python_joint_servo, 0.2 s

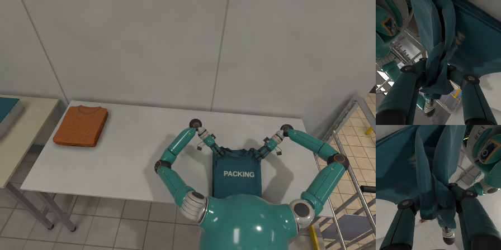R joints 122 72 -95 94 -22 75 50, 451 -99 166, -45 65 -61, -78 5 62, 3, tips 0 -11 146, 12 9 147, -12 9 148. L joints 76 53 -19 98 -59 98 85, 444 98 171, -38 -70 -60, 78 11 -62, 2, tips 0 10 145, 12 -10 149, -12 -7 148. Torso joints 376. Base. Camera -386 266 1332, 67 3 -74, 9 -100 4
right.servo_j([2.136, 1.265, -1.655, 1.635, -0.385, 1.310, 0.867])
right.gripper.move(0.003)
right.move_thumb(0.000, -0.011, 0.146)
right.move_index(0.012, 0.009, 0.147)
right.move_middle(-0.012, 0.009, 0.148)
left.servo_j([1.333, 0.926, -0.332, 1.706, -1.038, 1.711, 1.489])
left.gripper.move(0.002)
left.move_thumb(0.000, 0.010, 0.145)
left.move_index(0.012, -0.010, 0.149)
left.move_middle(-0.012, -0.007, 0.148)
torso.move(0.376)
base.move(0.000, 0.000, 0.000)

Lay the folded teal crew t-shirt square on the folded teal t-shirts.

right.servo_j([2.149, 1.222, -1.701, 1.571, -0.363, 1.338, 0.874])
right.gripper.move(0.000)
right.move_thumb(0.000, 0.021, 0.126)
right.move_index(0.012, -0.016, 0.134)
right.move_middle(-0.012, -0.018, 0.133)
left.servo_j([1.350, 0.913, -0.362, 1.650, -1.044, 1.730, 1.495])
left.gripper.move(0.000)
left.move_thumb(0.000, -0.020, 0.127)
left.move_index(0.012, 0.019, 0.133)
left.move_middle(-0.012, 0.019, 0.133)
